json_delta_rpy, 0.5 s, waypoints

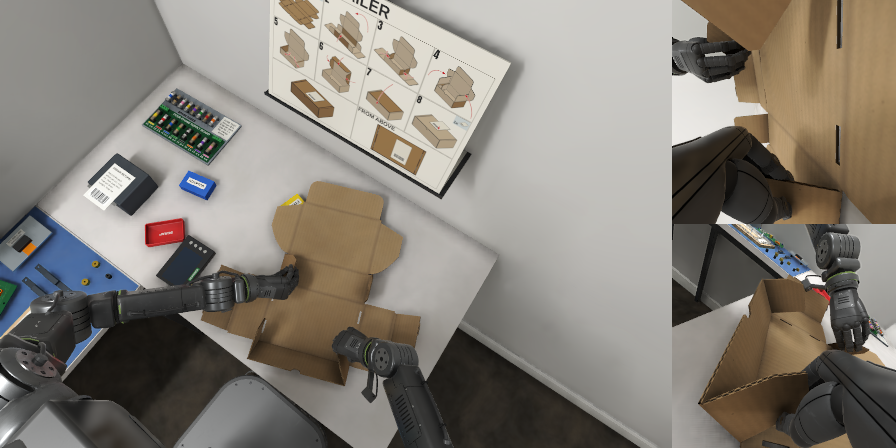R 414 -75 37, -10 -1 -99, -7 100 -1, 0, tips 6 37 102, 16 41 104, 2 48 107, -9 38 100, -23 41 92. L 481 151 36, 77 17 -62, -19 98 4, 0, tips 1 -30 103, 17 -38 104, 4 -41 104, -11 -46 103, -22 -39 91. Base. Camera 325 -120 1112, 29 23 -93, 61 -79 0

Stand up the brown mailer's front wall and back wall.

{"right": {"position": {"x": -20.0, "y": -16.2, "z": -0.1}, "rotation": {"roll": 0.3, "pitch": 0.3, "yaw": -2.7}, "thumb": {"thumb_x": 14.8, "thumb_y": 28.9, "thumb_z": -16.0}, "index": {"index_x": -0.2, "index_y": -14.3, "index_z": -7.7}, "middle": {"middle_x": 2.6, "middle_y": -13.1, "middle_z": -7.4}, "ring": {"ring_x": 0.0, "ring_y": 0.1, "ring_z": 0.1}, "little": {"little_x": 0.2, "little_y": -0.1, "little_z": 0.0}}, "left": {"position": {"x": 26.3, "y": -17.3, "z": 7.1}, "rotation": {"roll": -1.4, "pitch": -0.4, "yaw": -7.7}, "thumb": {"thumb_x": 22.5, "thumb_y": -35.7, "thumb_z": -19.1}, "index": {"index_x": -0.6, "index_y": 12.4, "index_z": -6.7}, "middle": {"middle_x": 0.1, "middle_y": 4.9, "middle_z": -3.0}, "ring": {"ring_x": 1.5, "ring_y": 9.9, "ring_z": -5.0}, "little": {"little_x": 0.2, "little_y": 0.1, "little_z": 0.0}}}
